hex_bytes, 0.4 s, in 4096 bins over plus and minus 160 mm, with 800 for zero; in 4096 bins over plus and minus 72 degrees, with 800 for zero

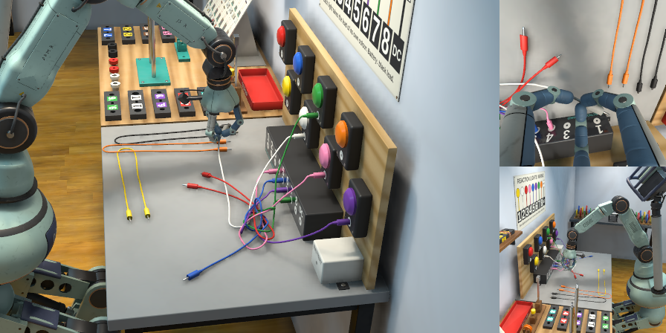R -40 892 1630, 5 99 11, 42 -12 90, 10, tips 0 -24 135, 8 1 136, -8 1 136. Base. Camera 988, 2 52 86, 100 -4 0

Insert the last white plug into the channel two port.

64892B8C380379BB53FFF800800800800800800800800800800800800
